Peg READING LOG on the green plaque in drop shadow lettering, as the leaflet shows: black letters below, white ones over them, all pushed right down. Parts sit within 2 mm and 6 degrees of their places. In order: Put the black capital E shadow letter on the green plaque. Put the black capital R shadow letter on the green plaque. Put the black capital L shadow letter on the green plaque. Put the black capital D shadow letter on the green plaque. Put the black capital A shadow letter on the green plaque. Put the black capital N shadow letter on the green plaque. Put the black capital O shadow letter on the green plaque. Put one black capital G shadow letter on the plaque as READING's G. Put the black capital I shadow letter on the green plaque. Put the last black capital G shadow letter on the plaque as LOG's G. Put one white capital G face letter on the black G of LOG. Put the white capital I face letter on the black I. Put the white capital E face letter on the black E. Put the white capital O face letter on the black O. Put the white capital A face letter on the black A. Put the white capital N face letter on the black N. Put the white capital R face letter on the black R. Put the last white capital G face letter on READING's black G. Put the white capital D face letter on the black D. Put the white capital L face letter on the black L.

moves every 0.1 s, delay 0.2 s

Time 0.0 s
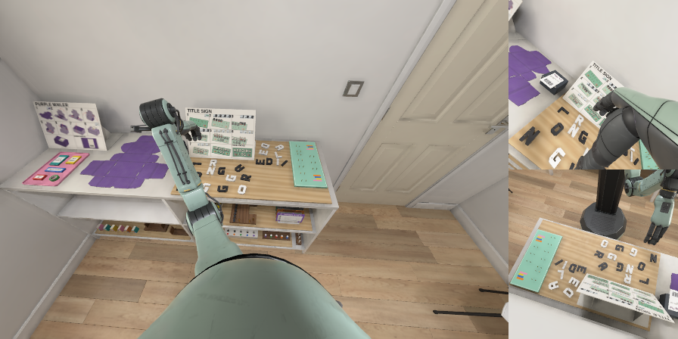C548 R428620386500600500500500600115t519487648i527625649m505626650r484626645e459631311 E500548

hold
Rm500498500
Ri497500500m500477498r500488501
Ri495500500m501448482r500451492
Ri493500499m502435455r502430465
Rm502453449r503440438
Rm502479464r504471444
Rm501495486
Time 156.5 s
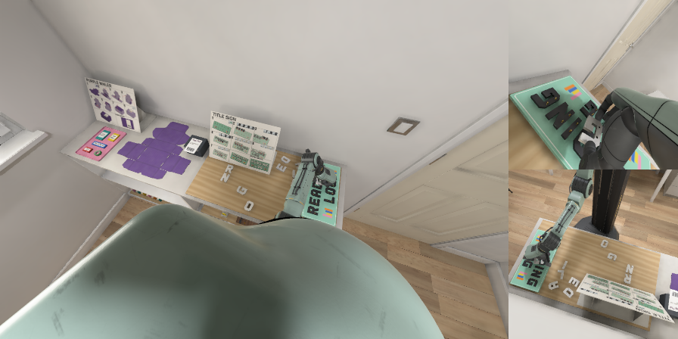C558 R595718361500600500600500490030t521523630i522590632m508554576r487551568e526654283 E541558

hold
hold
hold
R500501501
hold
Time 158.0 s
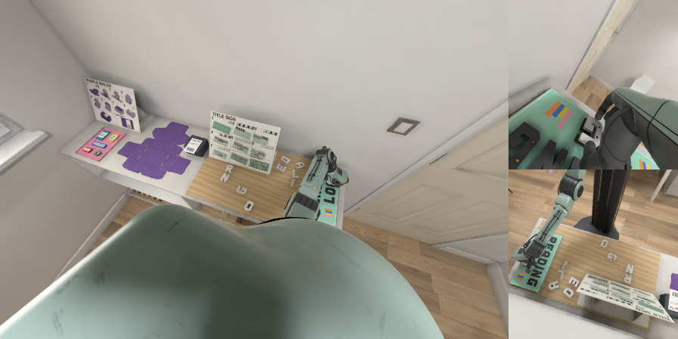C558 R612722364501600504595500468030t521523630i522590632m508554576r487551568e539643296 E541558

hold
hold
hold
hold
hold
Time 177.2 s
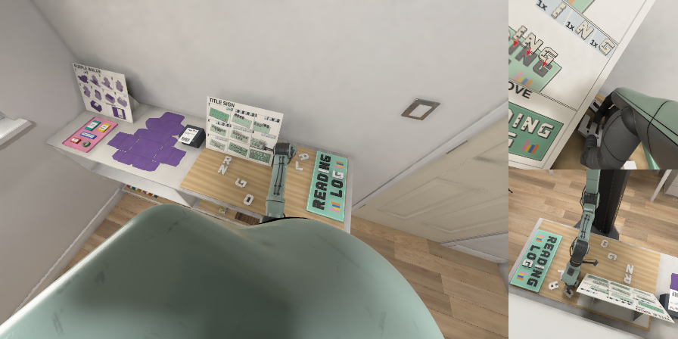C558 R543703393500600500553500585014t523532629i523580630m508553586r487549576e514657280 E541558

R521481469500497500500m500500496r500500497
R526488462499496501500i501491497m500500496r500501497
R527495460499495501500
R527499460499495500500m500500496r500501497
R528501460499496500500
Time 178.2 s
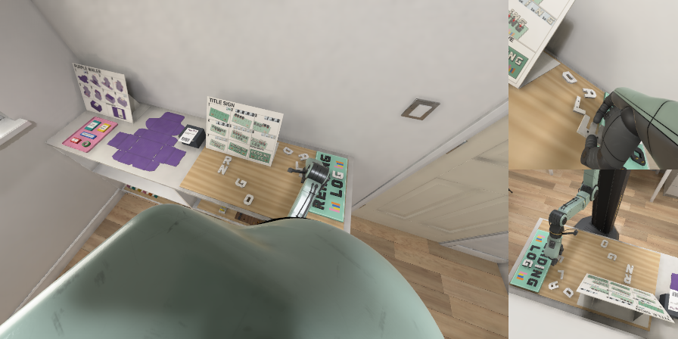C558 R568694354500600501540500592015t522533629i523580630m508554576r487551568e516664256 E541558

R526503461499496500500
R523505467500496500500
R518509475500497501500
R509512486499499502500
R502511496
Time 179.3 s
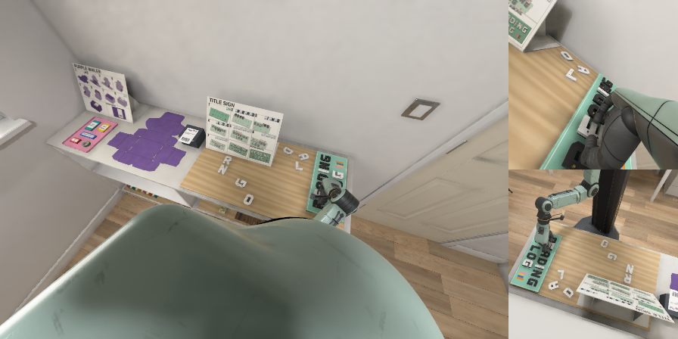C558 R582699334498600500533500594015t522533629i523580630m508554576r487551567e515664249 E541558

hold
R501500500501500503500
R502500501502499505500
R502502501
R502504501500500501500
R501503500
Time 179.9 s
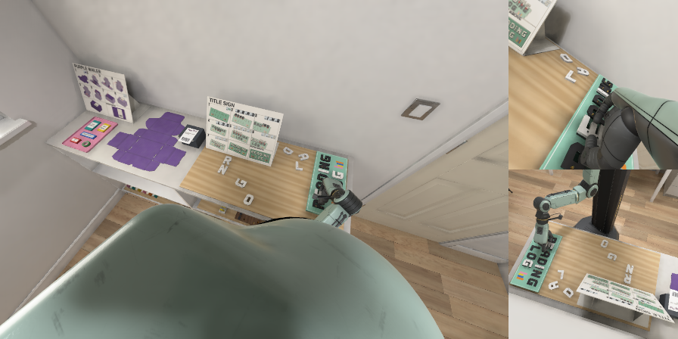C558 R583700334493600502532500595015t522533629i523580630m508554576r487551567e517664250 E541558

R500502500
hold
R500501500
hold
hold
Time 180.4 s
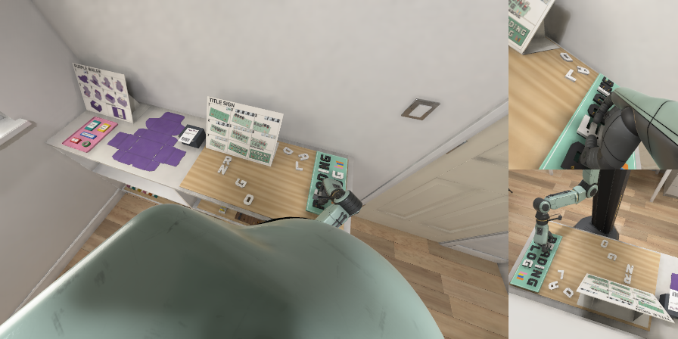C558 R583701334493600502532500595015t522533629i523579630m508554576r487551567e517664250 E541558

R500502500500500501500
R500504500500500502500
hold
hold
Rt500507498i501494498
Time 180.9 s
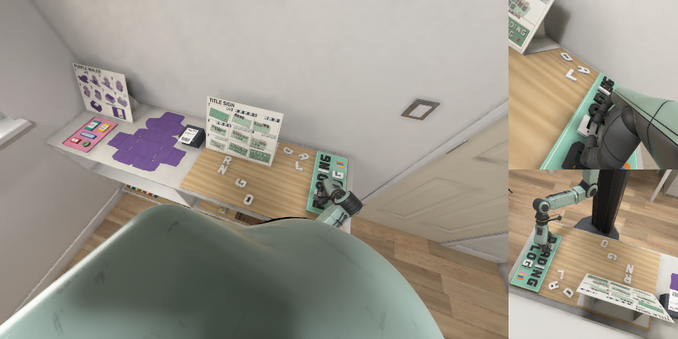C558 R583702334492600502532501595015t522533629i523579630m508554576r487551567e517664250 E541558

R500500500t500502499i500498499
R500499500t500499500i500501500
R500497500
R500493500500500498500t500498500i500501500
R498488500500499496500t500497500i499503500m500499504r500499503
R489485500499496495500t500494501i499507500m500499508r500499506
R479486500499491495500t500494500i499507500m500498509r500499506
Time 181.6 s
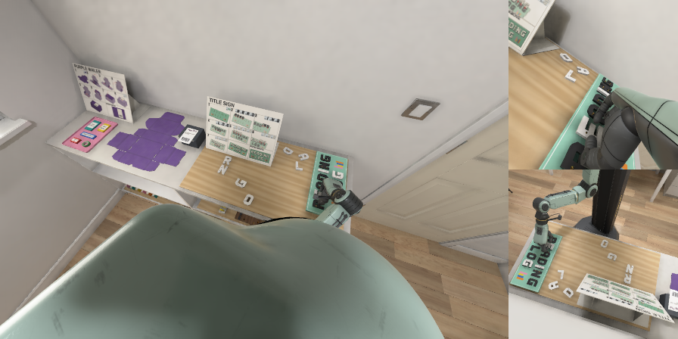C558 R583699334494600502532500595017t522531629i523581630m508553577r487551568e517664250 E541558

R469490499499486497500m500500507r500499507
R463495499499483499500m500500505r500499506
R460499499500481500500m500501504r500498505
R459500499500481500500r500499503
R460500498500481501500
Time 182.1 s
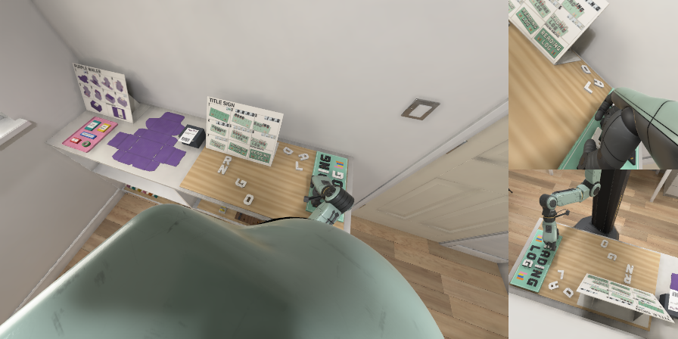C558 R566694334500600500506500600026t522525629i522588631m508552588r487549578e511665246 E541558

R460500498500481501500
R460500499500481501500
R459501499500481501500
R460500499500482501500
R460500499500482501500
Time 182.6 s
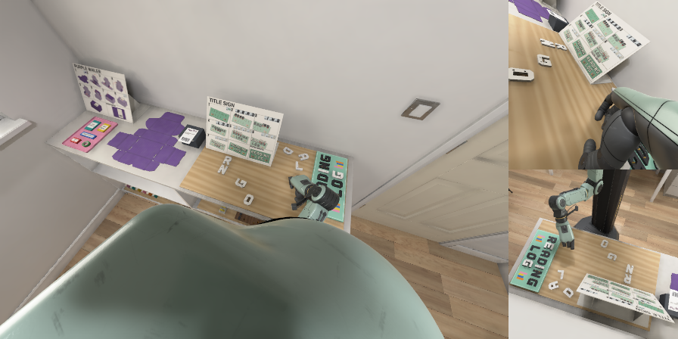C558 R543694333501600500470500595026t522525629i522588631m508553589r487548579e507665242 E541558

R460500499500481502500
R460500499500481502500
R460500499500481501500
R459500499500481501500
R459500499500481501500
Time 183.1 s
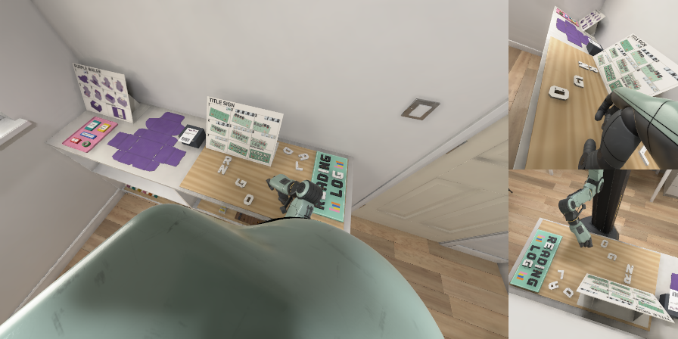C558 R521694332501600500439500579026t522525629i522588631m508553589r487548579e506665240 E541558

R460500499500481501500
R460501499500482501500
R461503499500482501500
R465509499499484502500
R472515500499487502500
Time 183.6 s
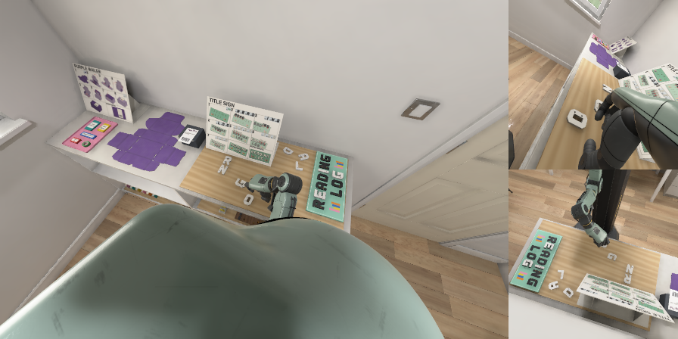C558 R499695332501600501415501552026t522525629i522588631m508553589r487548579e506665241 E541558

R485517500500493501500
R495515500
R500509500
hold
R500501500
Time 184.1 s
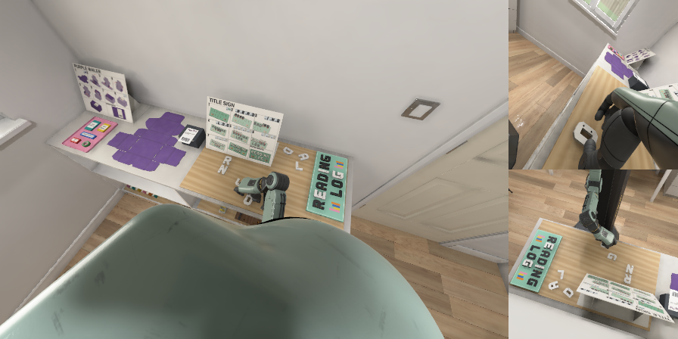C558 R491702331500600500409500542026t522525629i522588631m508553589r487548579e506665241 E541558

hold
hold
hold
R500504499500502500500
R501508499500504500500
R500510499500503500500
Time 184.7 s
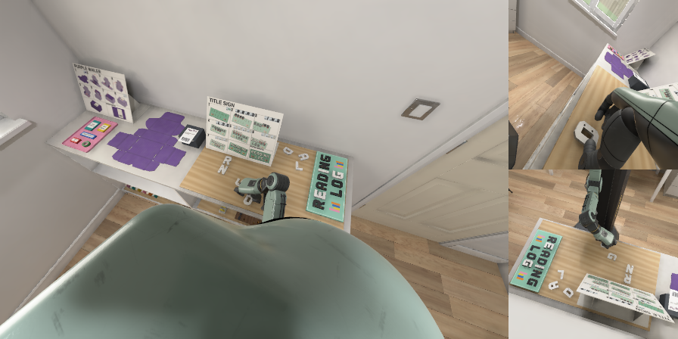C558 R491702331500600500409500542026t522525629i522588631m508553589r487548579e506665241 E541558

R500509500
R500507500
R500505500
hold
hold
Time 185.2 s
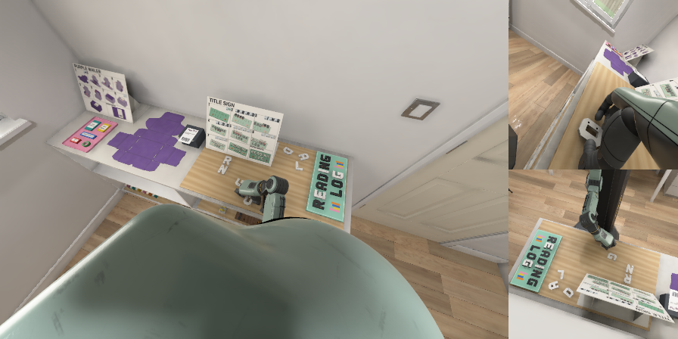C558 R491707331500600500411500545026t522525629i522588631m508553589r487548579e506665239 E541558

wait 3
Rt500504500i500496500
Rt500507500i501493500
R500501500t500510500i501490500
Rt500508500i501495500
Rt500498499i500498499
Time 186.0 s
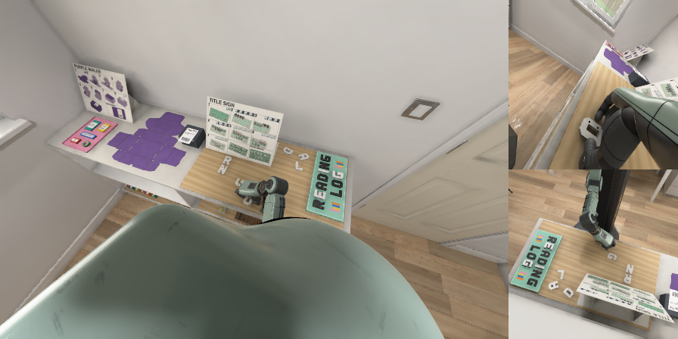C558 R491707331500600500411500545020t522529629i523583631m508553589r487548579e506665239 E541558

Rt501502498i501495498m500500498r500500498
Rt501505497i501492496m500500496r500500496
Rt501508497i501492497
Rt501509497i502490497m500500496r500500496
Rm500500496r500500497
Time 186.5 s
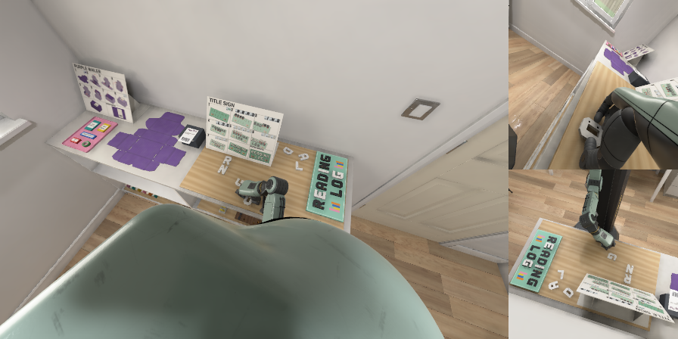C558 R491708331500600500411500545020t522529629i523582630m508553587r487548577e506665239 E541558

R500498500m500500496r500500497
R500495500m500500496r500501497
R501487501
R502476502m500500496r500501497
R511473509500498500500
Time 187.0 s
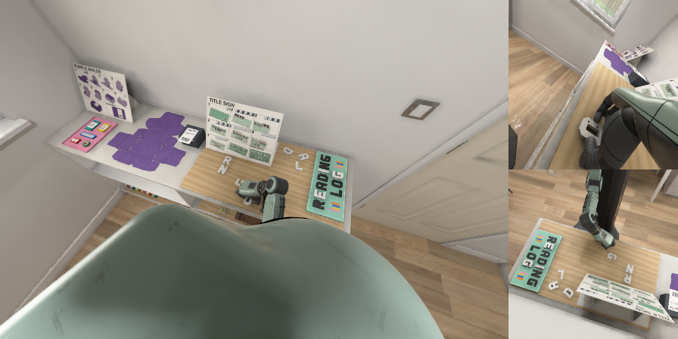C558 R491706331500600500411500545019t523529629i523582631m508553581r487549572e506665239 E541558

R525477520500495500500m500500497r500501497
R535484529500492500500m500501498
R539492534499491500500
R540497534499491500500r499501499
R540499533500492500500
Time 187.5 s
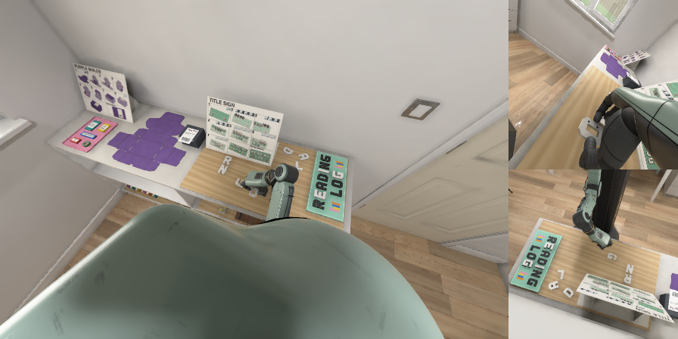C558 R505694343500600500407500536020t523529629i523582631m508554576r487550568e512664258 E541558

R540499533500492499500
R540500533500491499500
R539500533500491499500
R539501532500492499500
R535504529500493499500
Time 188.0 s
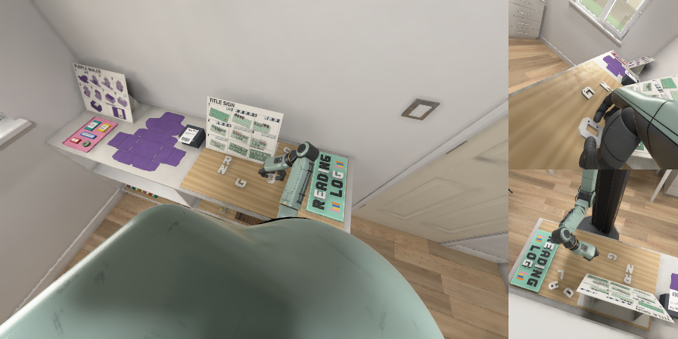C558 R526694359499600500402499521020t523529629i523582631m508554576r486551567e525654284 E541558

R528509524500494499500
R524513520500495499500
R518517515500496499500
R509523508
R502524503500500500500
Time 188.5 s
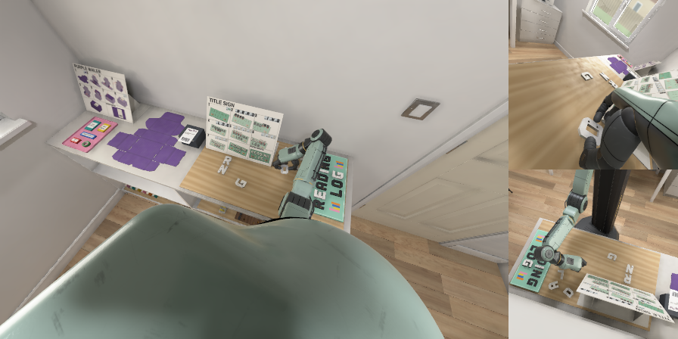C558 R543700374499600498400499508020t523529629i523582631m508554576r486551567e536640301 E541558

R500516500
R500506500
R500502500
hold
hold
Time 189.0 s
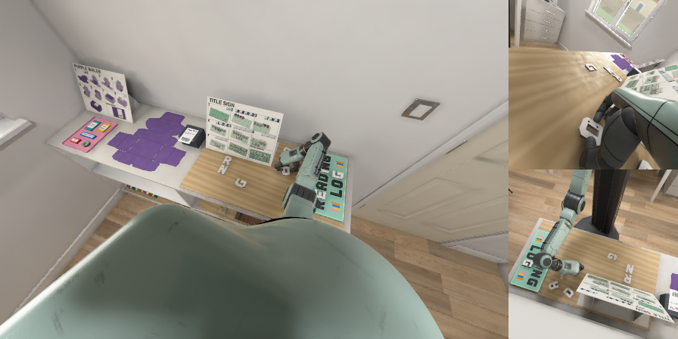C558 R544707374499600498400499508020t523529629i523582631m508554576r486551567e537639303 E541558

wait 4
R500500500t500505498i500494498
Rt500501500i500499500
R500498500t500499500i500501500
R500497500
R500494500t500498500i500502500
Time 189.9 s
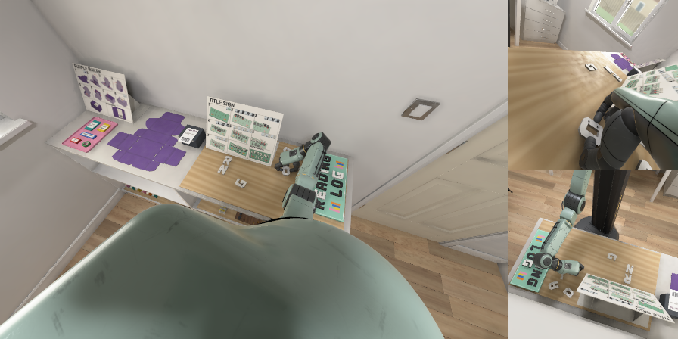C558 R544707374499600498400499508020t523529629i523582631m508554576r486551567e537639302 E541558

R500491500t500496500i500505500m500499505r500498504
R500484499501500500500i499505499m500500507r501499506
R500477499m500500507r501499506
R500476499501500499500m500500507r500499507
R500480500501503500500m500499506r500499506
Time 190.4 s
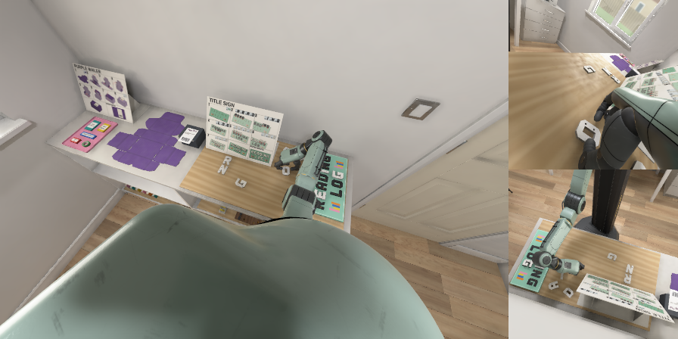C558 R544701374499600499400500508026t523525629i523587631m508553581r486550572e537640301 E541558

R499489500500517500500m500499505r500499505
R500497500500532500500
R500500499500540500500
R500500499500543501500
R500500500501542500500
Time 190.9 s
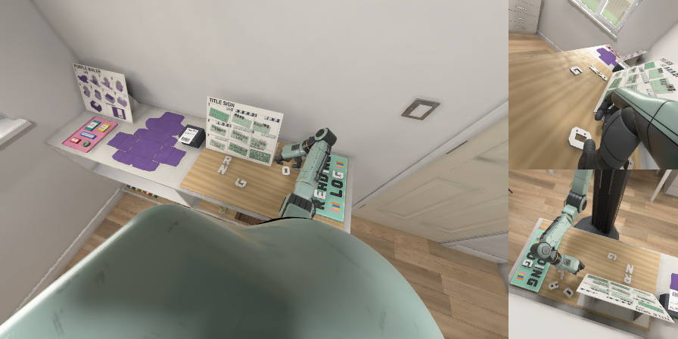C558 R544694374501600500412501548026t523524629i522588630m508552589r487549579e533649290 E541558

R500501500501540500500
R499501500500539500500
R500501500500537500500
R500500500501535499500
R500500500501534499500
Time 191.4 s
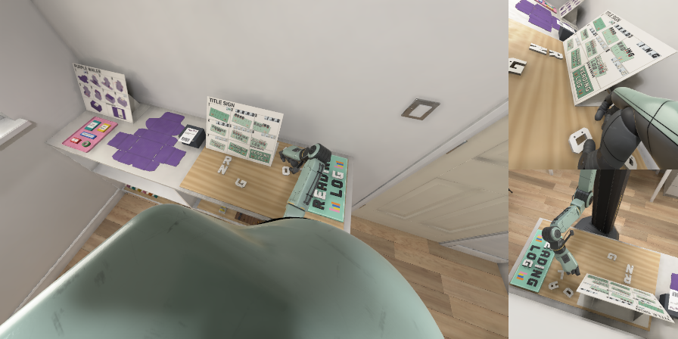C558 R544694374499600499463501593026t523524629i522588630m508552589r487549579e522659273 E541558

R500501500500533499500
R500501501500533499500
R500501500500533499500
R500500500500533499500
R500500500500532499500
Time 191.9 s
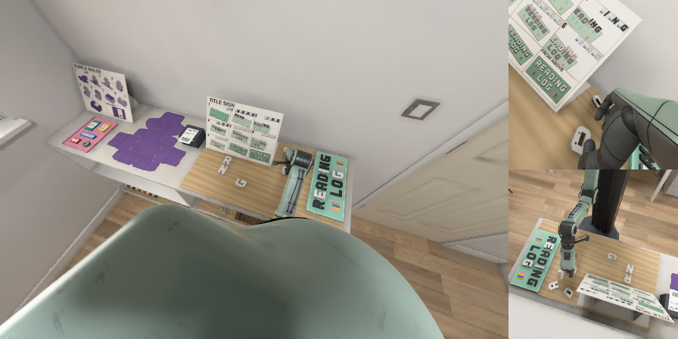C558 R544694374499600500527500596026t523524629i522588630m508552589r487549579e514662266 E541558

R500500501500532499500
R500501501500533499500
R499501500499534499500
R499500500499536500500
R500500501499537500500
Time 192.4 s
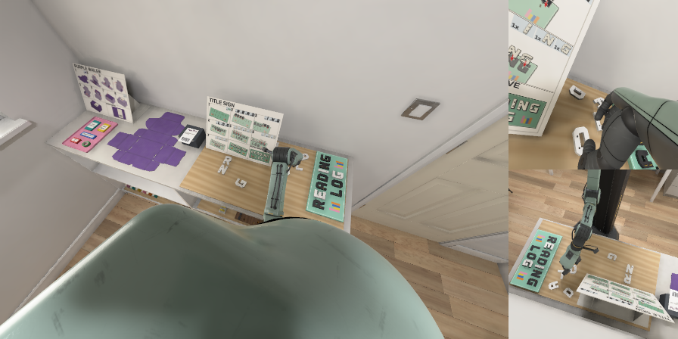C558 R544694374499600501579500562026t523524629i522588630m508552589r487549579e510661271 E541558

R500500501499538499500
R500502500499537499500
R500511497498524500500
R500520495498510500500
R500526496
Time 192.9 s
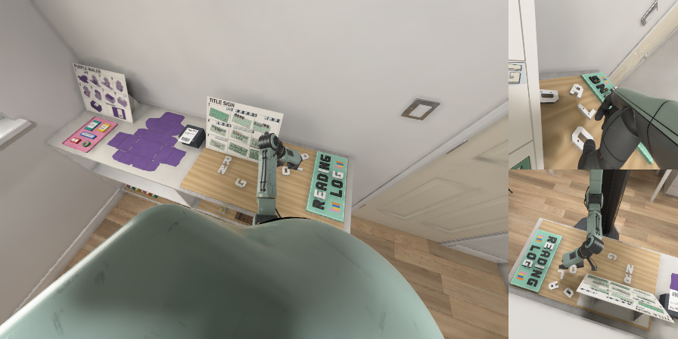C558 R544695374500600501600500498026t523524629i522588630m508552589r487549579e509655286 E541558

R500526499
R500519500
R500511500
hold
R500501499
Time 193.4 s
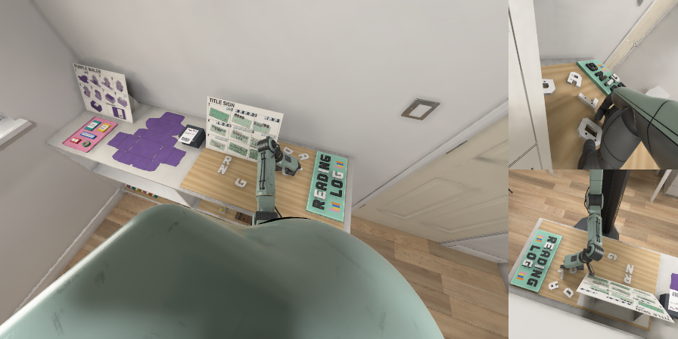C558 R544707373500600500600500494026t523524629i522588630m508552589r487549579e509655285 E541558

hold
hold
hold
Rt499504499i500497500
R500499500t500508499i501493500
Rt500511499i501490500
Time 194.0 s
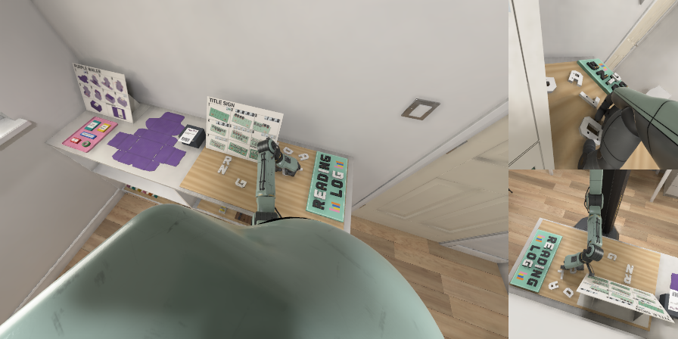C558 R544708373500600500600500494026t522525629i522587630m508552589r487549579e509655285 E541558

Rt500501500i500499500
Rt500502499i500498499m500500498r500500498
Rt501506497i501494497m500500496r500500496
Rt501507497i501493497
Rt501509497i502491497m500500496r500500497
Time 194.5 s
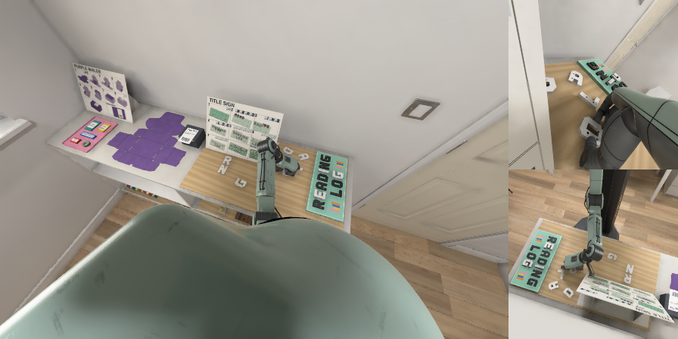C558 R544707373500600500600500494019t522530628i523583630m508552586r487549576e509655285 E541558

Rm500500496r500500497
Rm500500496r500500497
R500498500i501491497m500500496r500501497
R500494500m500500496r500501497
R501487500
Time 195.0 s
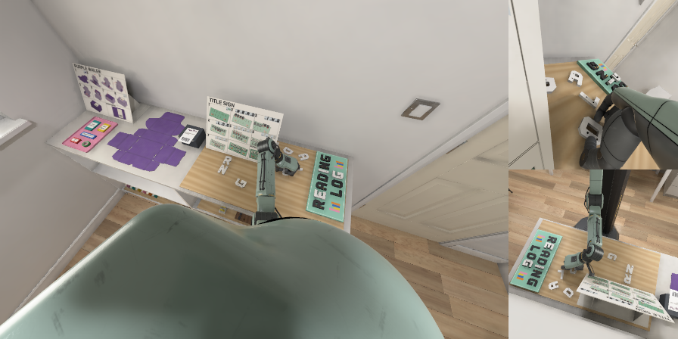C558 R544707373500600500600500494019t523530629i523583630m508553581r487549572e509655285 E541558

R502477499500499500500m500501497r500501497
R509473497500495500500
R520477493500488500500
R528485490500484500500m500501499r500502498
R530492489500483500500
